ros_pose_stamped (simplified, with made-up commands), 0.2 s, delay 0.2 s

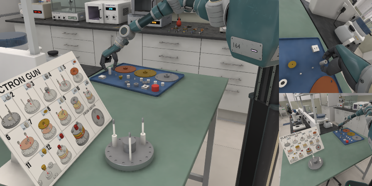R 328 -714 37, 0 -1 -100, 95 -31 1, 24, tips 15 27 124, 23 66 125, 6 67 125, -10 40 66, -22 39 60. Base. Camera 805 635 523, -40 -82 -41, -90 44 -1
pose: {position: {x: 0.3284, y: -0.7143, z: 0.0373}, orientation: {x: 0.808, y: 0.588, z: -0.001, w: 0.004}}
gripper: {position: 0.0243}
thumb: {thumb_x: 0.0147, thumb_y: 0.0273, thumb_z: 0.1238}
index: {index_x: 0.0232, index_y: 0.0664, index_z: 0.1253}
middle: {middle_x: 0.0063, middle_y: 0.0668, middle_z: 0.1250}
ring: {ring_x: -0.0101, ring_y: 0.0398, ring_z: 0.0659}
little: {little_x: -0.0215, little_y: 0.0392, little_z: 0.0599}
base: {forward: 0.0000, left: 0.0000, turn_left: 0.000}

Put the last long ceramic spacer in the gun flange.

pose: {position: {x: 0.3275, y: -0.7145, z: 0.0379}, orientation: {x: 0.809, y: 0.588, z: -0.002, w: 0.004}}
gripper: {position: 0.0154}
thumb: {thumb_x: 0.0147, thumb_y: 0.0338, thumb_z: 0.1238}
index: {index_x: 0.0232, index_y: 0.0614, index_z: 0.1253}
middle: {middle_x: 0.0063, middle_y: 0.0598, middle_z: 0.1250}
ring: {ring_x: -0.0103, ring_y: 0.0401, ring_z: 0.0654}
little: {little_x: -0.0213, little_y: 0.0392, little_z: 0.0600}
base: {forward: 0.0001, left: 0.0001, turn_left: 0.000}
